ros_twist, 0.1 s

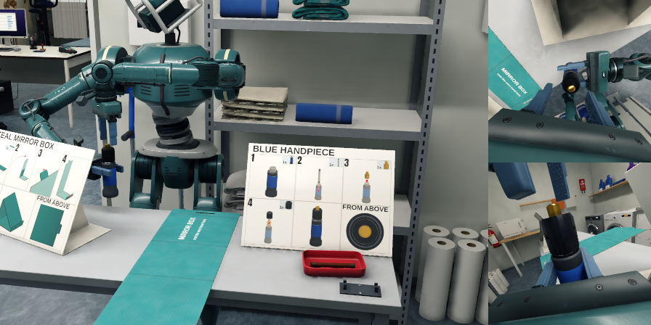R 433 -83 147, 43 90 0, 90 -43 1, 40. L 423 -98 249, 0 0 -100, -72 -70 0, 64. Base. Camera 2029 548 745, -94 -13 -32, -14 99 1

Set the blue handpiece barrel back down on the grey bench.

right_twist: {linear: {x: 0.000, y: 0.000, z: 0.000}, angular: {x: 0.00, y: 0.00, z: 0.00}}
right_gripper: {position: 0.030}
left_twist: {linear: {x: -0.029, y: 0.168, z: 0.057}, angular: {x: 0.00, y: 0.00, z: 0.00}}
left_gripper: {position: 0.090}
cmd_vel: {linear: {x: 0.000, y: 0.000}, angular: {z: 0.00}}
